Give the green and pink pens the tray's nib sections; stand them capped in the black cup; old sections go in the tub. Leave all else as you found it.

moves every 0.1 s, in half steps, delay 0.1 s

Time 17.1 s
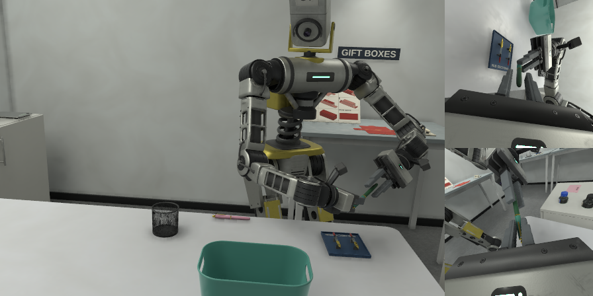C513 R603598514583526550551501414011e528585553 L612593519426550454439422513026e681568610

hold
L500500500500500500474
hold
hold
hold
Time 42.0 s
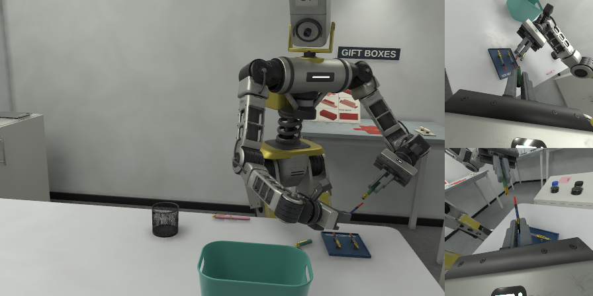C513 R590606498586530541541506409007e522581545 L613592520426550455433457561010e672576614

R470476385511554528500 Le493504501
R462474383513556530500
R450472383511558531500
R440472387511558531500
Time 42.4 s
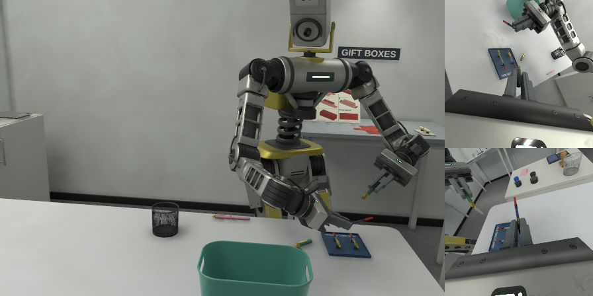C513 R583601477589545513505518402007e520578541 L613592520426550455433457561010e671577614

R431472391513556530500e479474470
R422472397513556530500e482470467
R412474404513556530500e479466467
R404472412513554530500e476462468
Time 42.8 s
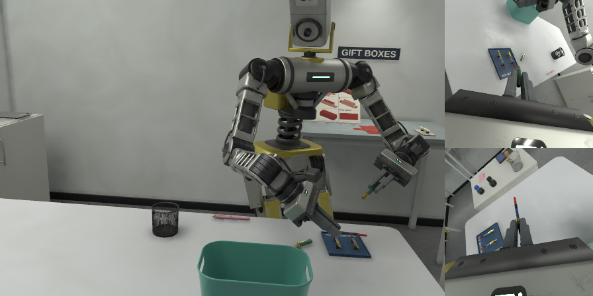C513 R567595454575564483460523411007e515572534 L613592520426550455433457561010e671577614

R397474422513554530500e476460468
R391474428511554528500e479458467
R385472436511554528500e480456469
R383472445513554530500e483452469
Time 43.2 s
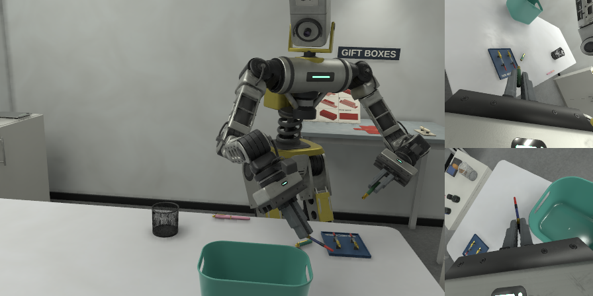C513 R544589437549580464424518437007e510564527 L613592520426550455433457561010e671577614

R381474455513552530500e486450472
R387476463510548527500e483450475
R409486477507538521500e479458482
R438496486506526514500e480466489
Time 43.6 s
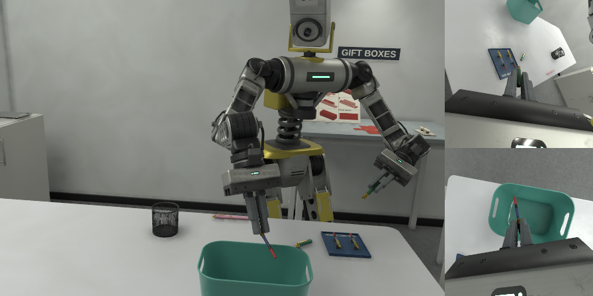C513 R520584428517590459405504470007e507553521 L613592520426550455433457561010e671577614

R467506493503514508500e489482494
R489508497e493492499
R500506500
hold
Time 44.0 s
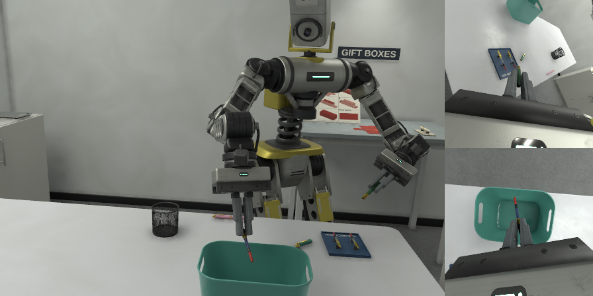C513 R513585427508591460402500479007e504548519 L613592520426550455434457561010e671577614

hold
hold
R500512500
R500528500
R500550500
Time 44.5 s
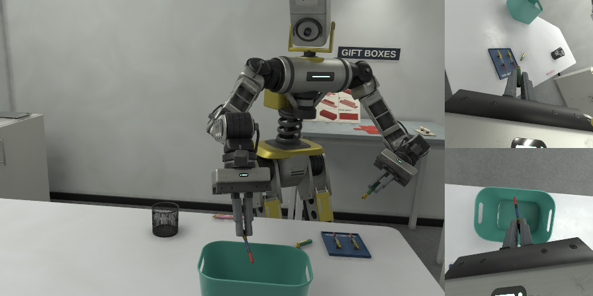C513 R513586427509591460402500479007e504549520 L613592520426550455434457561010e671577614

R500566500
R501576501
R501572501
R500560500
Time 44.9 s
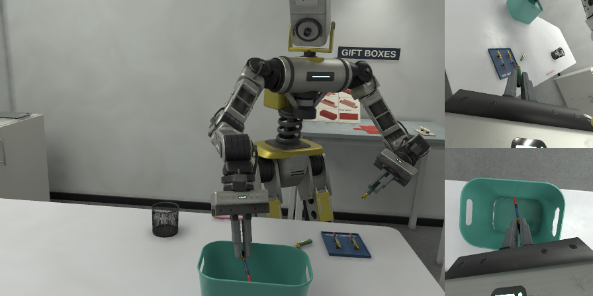C513 R514601427509591460402500479007e506552521 L613592520426550455434457561010e671577614

R500546500
R500528500
R500514500
R500506500
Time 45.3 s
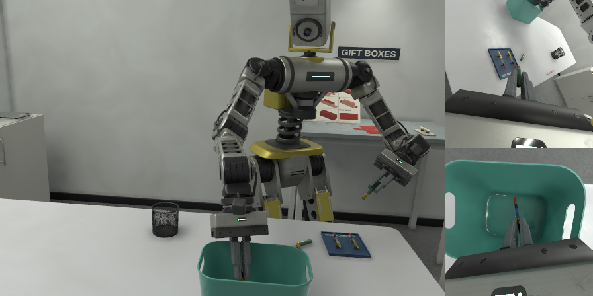C513 R514609427509591460402500479007e507553521 L613592520426550455434457561010e671577614

hold
hold
hold
R500498500500500500514
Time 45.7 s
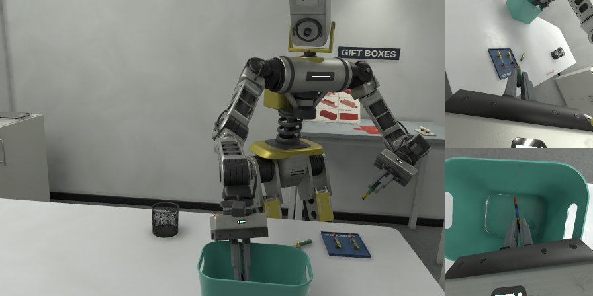C513 R514610427509591460402500479007e508553521 L613592520426550455434457561010e671577614

hold
hold
hold
R499490499
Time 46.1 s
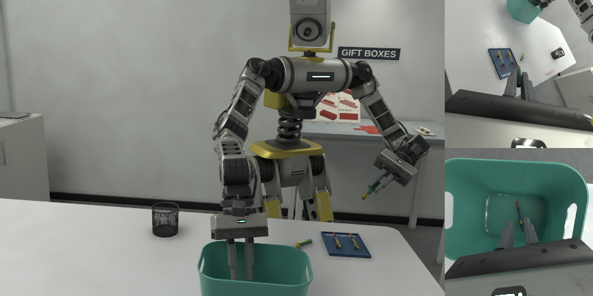C513 R514610427509591460402500479021e508553521 L613592520426550455434457561010e671577614

R500474500
R501448499
R506424497497496503500
R516418490489488506500e487496501
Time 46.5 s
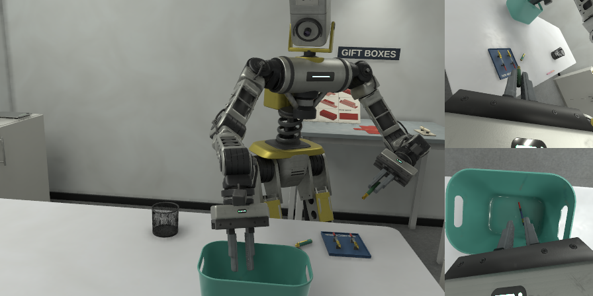C513 R514602426508591459402499478021e506553521 L613592520426550455434457561010e671577614

R530436482479478510500
R544460473470466516500
R555476470463458520500
R564488473460454523500 L500500500494504497500
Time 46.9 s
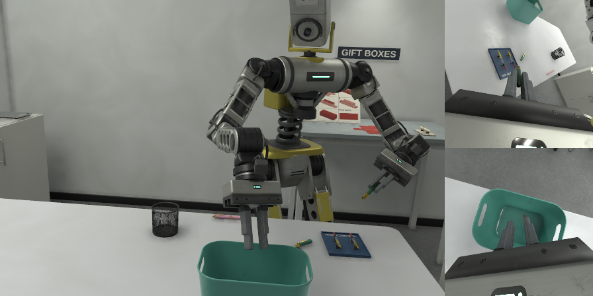C513 R523589421510582443411482458021e503554523 L613592520426550455434457561010e671577614

R571492480460452526500 L500500500483510489500
R575494490463452528500 L500500500466522477500
R576496500466452528500 L500500500446538466500
R581498510468450530500 L500500500432548458500
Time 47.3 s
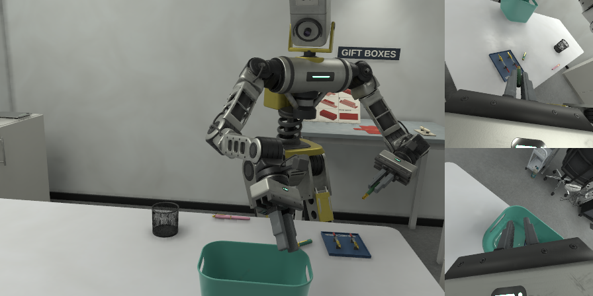C513 R538587419519566428437451439021e503558526 L613592520426550455441484579010e672576614

R582500520468450533500 L501500499424552455500
R585504531472450534500 L500500500422552453500
R588508542476450535500e497514511 L500500500425550453500
R588514554479450538500 L500500500435542460500
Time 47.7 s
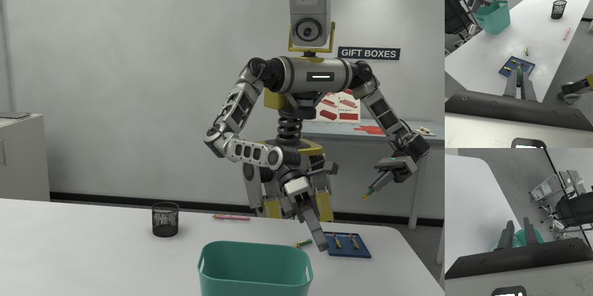C513 R557588425531557424477427436021e502561529 L613592520426550455479547586010e674574614

R588520562482450538500 L501500501453530470500
R584522572486450540500 L501500501472518483500
R579528585492448540500
R574532593496448538500 L499500499499502499500
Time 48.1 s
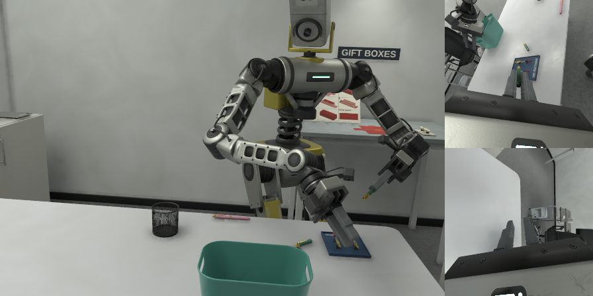C513 R575593441542559431523420445021e501561529 L614592520426550454500568574010e675574614

R565536599500448540500
R558538606503448540500
R551538613507448538500
R540542619513448538500
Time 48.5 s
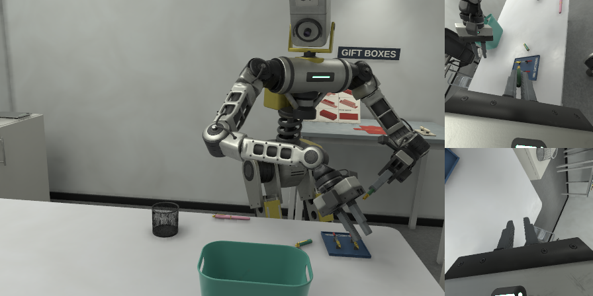C513 R588601464546573449564434461021e501559528 L613592520426550455500567574010e675574613

R528542622516448538500
R519542620517450534500
R513540615517454531500
R509538590516462527500
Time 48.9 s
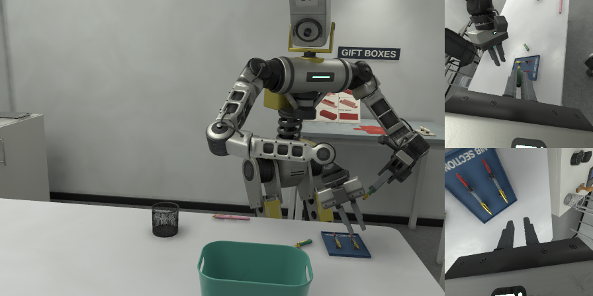C513 R592609486540587471587454481021e502558526 L613592520426550455500567574010e675574613

R509534559511476517500
R506526531507488510500
R506518511
R503510500
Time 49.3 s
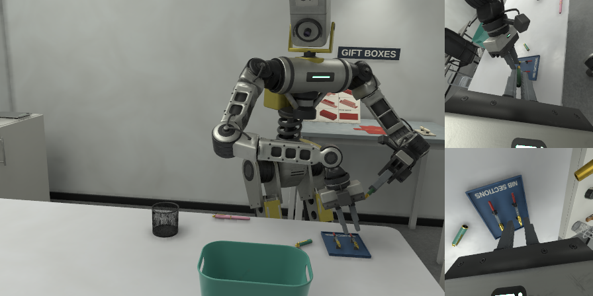C513 R594616498533593484594466493021e506560525 L613592520426550455500567574010e675574613

R501504499
hold
hold
R501506490
R504514479
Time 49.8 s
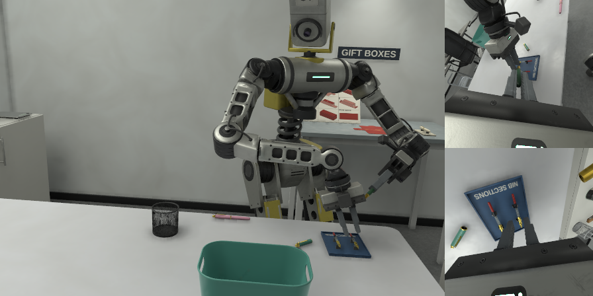C513 R594616498533593484594466493021e507560525 L613592520426550455500567574010e675574613

R506520469
R506524466
R506524472
R506520486
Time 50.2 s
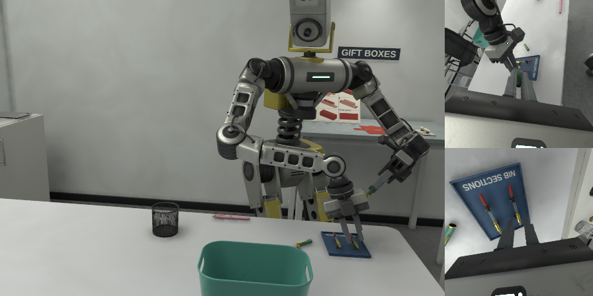C513 R595620492533593484594466493021e510561525 L613592520426550455500567574010e675574613

R504514493
R503510497
hold
R501502501
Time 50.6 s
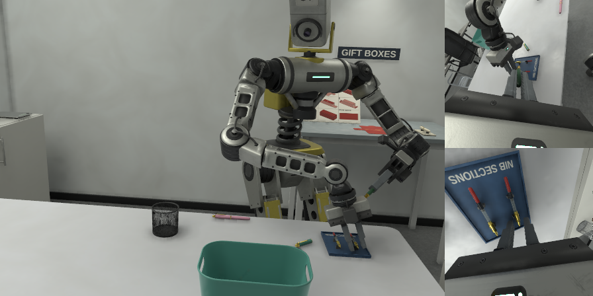C513 R596624489533593484594466493021e512561525 L613592520426550455500567574010e675574613

hold
hold
R500500500500500500479
hold
